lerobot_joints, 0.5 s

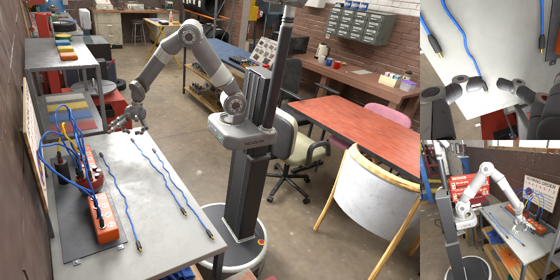R joints 16 30 -16 115 15 31 -45, 531 -256 101, 18 -6 -98, 96 -19 18, 22, tips 0 -24 158, 30 124 158, 0 22 160, -30 125 156. Torso joints 845. Base. Camera 764 1181 904, -39 -77 -50, -91 41 7
{"j1.pos": 16.4, "j2.pos": 30.2, "j3.pos": -15.7, "j4.pos": 115.0, "j5.pos": 14.6, "j6.pos": 31.2, "j7.pos": -45.3, "grip.pos": 15, "thumb_x.pos": 0.0, "thumb_y.pos": -23.9, "thumb_z.pos": 157.5, "index_x.pos": 30.3, "index_y.pos": 123.5, "index_z.pos": 158.1, "middle_x.pos": 0.0, "middle_y.pos": 21.6, "middle_z.pos": 159.9, "ring_x.pos": -30.3, "ring_y.pos": 125.2, "ring_z.pos": 156.3, "t1.pos": 845.0, "forward.pos": 0.0, "left.pos": 0.0, "turn_left.pos": 0.0}

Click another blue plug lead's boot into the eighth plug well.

{"j1.pos": 24.1, "j2.pos": 37.3, "j3.pos": -15.2, "j4.pos": 110.9, "j5.pos": 6.9, "j6.pos": 29.5, "j7.pos": -58.3, "grip.pos": 15, "thumb_x.pos": 0.0, "thumb_y.pos": -24.1, "thumb_z.pos": 157.2, "index_x.pos": 30.3, "index_y.pos": 125.6, "index_z.pos": 156.1, "middle_x.pos": 0.0, "middle_y.pos": 21.6, "middle_z.pos": 159.8, "ring_x.pos": -30.3, "ring_y.pos": 125.2, "ring_z.pos": 156.3, "t1.pos": 845.0, "forward.pos": 0.0, "left.pos": 0.0, "turn_left.pos": 0.0}
